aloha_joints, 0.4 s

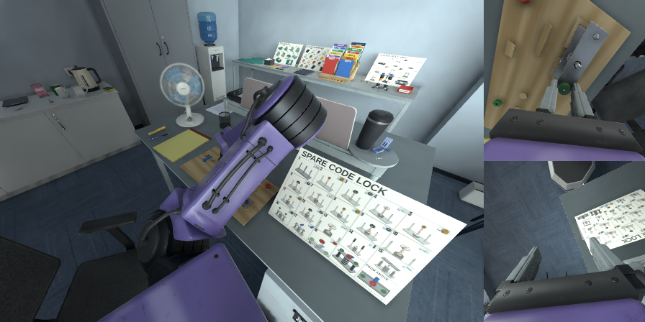R joints 152 27 59 75 12 -136 92, 461 -164 461, 0 0 -100, 0 100 0, 94. L joints 133 -7 -54 122 74 -57 46, 326 493 88, 0 0 -100, -87 -49 0, 28. Torso joints 654. Base. Head 56 42. Camera 97 69 627, 42 62 -67, 83 -56 0
[2.326, -0.129, -0.947, 2.131, 1.293, -0.994, 0.803, 0.30, 2.649, 0.469, 1.028, 1.313, 0.202, -2.380, 1.607, 1.00, 0.654, 0.000, 0.000, 0.000, 0.978, 0.731]

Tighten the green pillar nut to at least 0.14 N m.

[2.322, -0.130, -0.947, 2.127, 1.290, -0.996, 0.816, 0.00, 2.649, 0.469, 1.028, 1.313, 0.203, -2.380, 1.607, 1.00, 0.654, 0.000, 0.000, 0.000, 0.978, 0.731]
